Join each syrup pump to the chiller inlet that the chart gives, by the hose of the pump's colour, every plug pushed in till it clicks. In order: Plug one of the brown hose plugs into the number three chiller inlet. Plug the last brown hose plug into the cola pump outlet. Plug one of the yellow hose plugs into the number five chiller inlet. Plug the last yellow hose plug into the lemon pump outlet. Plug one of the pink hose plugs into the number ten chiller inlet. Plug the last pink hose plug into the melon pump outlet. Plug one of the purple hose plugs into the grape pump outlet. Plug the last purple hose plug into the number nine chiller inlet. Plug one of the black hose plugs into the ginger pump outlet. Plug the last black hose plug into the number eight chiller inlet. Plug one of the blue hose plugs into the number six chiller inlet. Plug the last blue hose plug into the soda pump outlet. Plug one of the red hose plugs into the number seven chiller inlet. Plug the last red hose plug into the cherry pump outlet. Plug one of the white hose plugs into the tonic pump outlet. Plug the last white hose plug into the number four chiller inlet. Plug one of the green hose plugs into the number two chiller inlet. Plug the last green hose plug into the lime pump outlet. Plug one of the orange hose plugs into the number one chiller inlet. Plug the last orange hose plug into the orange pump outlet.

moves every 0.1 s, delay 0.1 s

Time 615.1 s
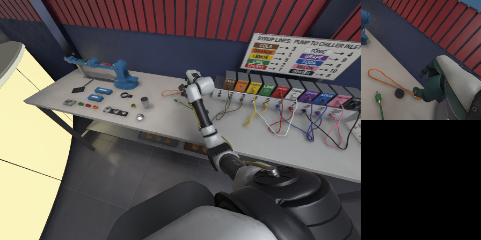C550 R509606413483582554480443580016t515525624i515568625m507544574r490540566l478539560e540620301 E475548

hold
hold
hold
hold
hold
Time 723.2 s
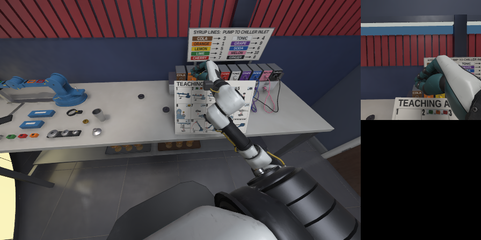C550 R513567374438543566525432569000t515541624i521550626m504550625r488551622l472553609e582616283 E475548

hold
hold
hold
hold
hold
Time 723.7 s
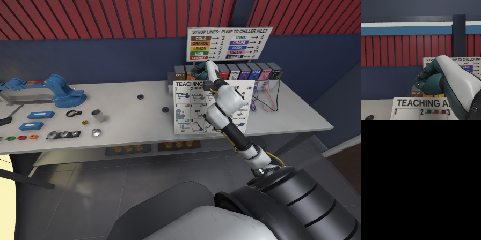C550 R513567374438543566526432569000t515541624i521550626m504550625r488551622l472553609e579616283 E475548

hold
hold
hold
hold
hold
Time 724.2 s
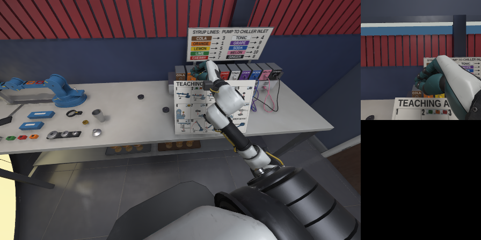C550 R513567374438543566526432569000t515541624i521550626m504550625r488551622l472553609e580616283 E475548

hold
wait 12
R503508495503503494500
R509519489506507486500
R516533482508510479500
R520542477508511475500
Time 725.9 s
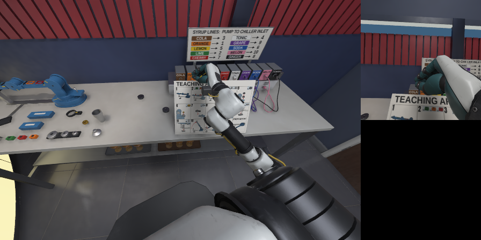C550 R515571372445545570522427565000t515541624i521550626m504550625r488551622l472553609e582616279 E475548

R521548474504511475500
R520550474500510478500
R519550475496509483500
R519550476493507486500
R520550476491506489500
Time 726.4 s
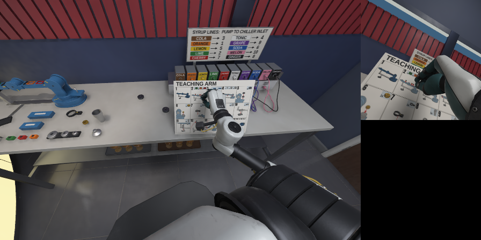C550 R527595361478557579503419559000t515541624i521550626m504550625r488551622l472553609e597608260 E475548

R521551477489506490500
R521552478488505492500
R522552479488504493500
R522553481487502495500
R522551485487501497500
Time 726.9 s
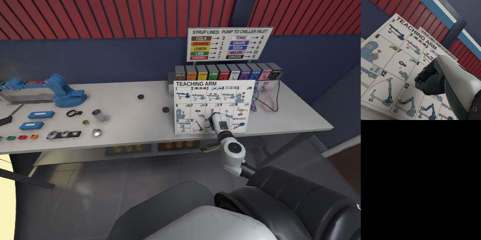C550 R538619350494571570498429571000t515541624i521550626m504550625r488551622l472553609e604599248 E475548

R516541492490500498500
R510528498493499499500
R504513500
R500504500
hold
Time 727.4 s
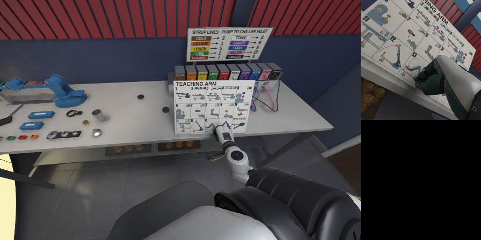C550 R548640344497582558495442582000t515541624i521550626m504550625r488551622l472553609e608593247 E475548

hold
hold
R498499501
hold
R498499505
R497500513499499500500
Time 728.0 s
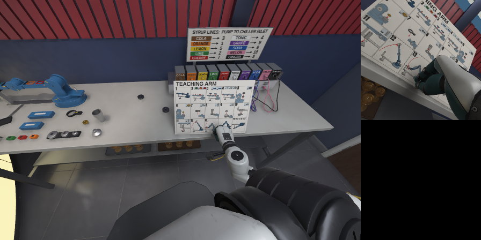C550 R548641344497582558495442582000t515541624i521550626m504550625r488551622l472553609e608593246 E475548

R497500520
R496500522
R497499521
R496499519
R497499520
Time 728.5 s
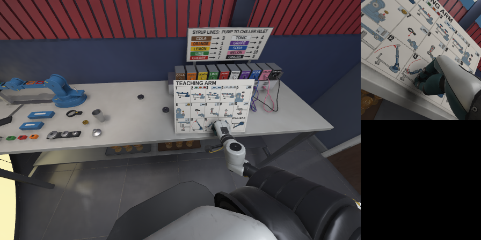C550 R547641353497582557495443582000t515540624i521550625m504549625r488551622l472553609e604599249 E475548

R497499520
R497499521
R497499521
R497499520
R497499520
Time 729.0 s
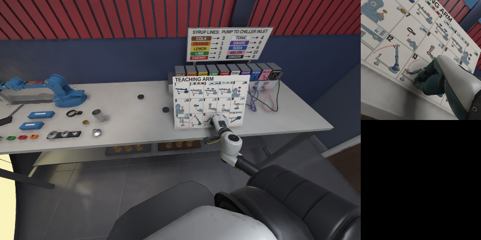C550 R546641363497582557495443582000t515540625i521550625m504549625r488551622l472553609e598608252 E475548

R497499520
R498499520
R498499520
R497500521i500499499
R497500521
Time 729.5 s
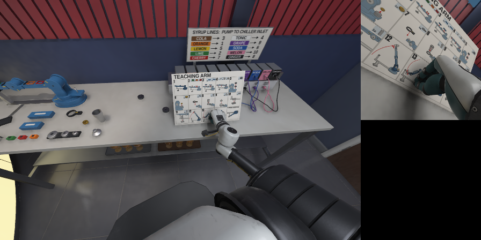C550 R546641373496582557495443582000t515540625i521549625m504549625r488551622l472553609e591615257 E475548

R497500520
R498500516t500504498
R498500509i500499500
hold
Rt501503499
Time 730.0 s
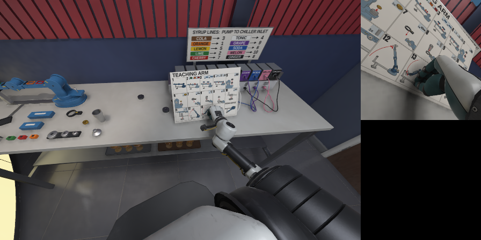C550 R545641380496582557495443582000t514540624i521549625m504549625r488551622l472553609e585619262 E475548

R499500501
R499500500
R499500495i500501500
R500499488
R500498484501501500500
R500497482i499498499
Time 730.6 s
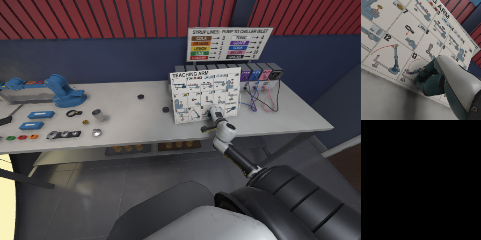C550 R546641377497582557495443582000t514541624i522551625m504549625r488551622l472553609e587618260 E475548

R500498482
R500497482t501503499
R500498483
R500497483
R500498483
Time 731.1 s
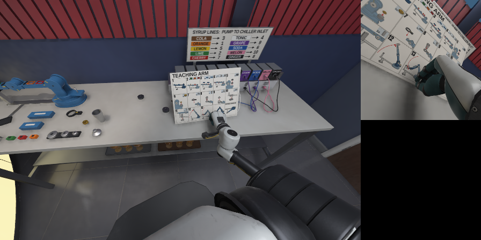C550 R546640368497582558496442582000t514541624i521551625m504549625r488551622l472553609e593613255 E475548

R500498484
R499499490
R499498496
hold
R499499500500500500500t501504499i500497499
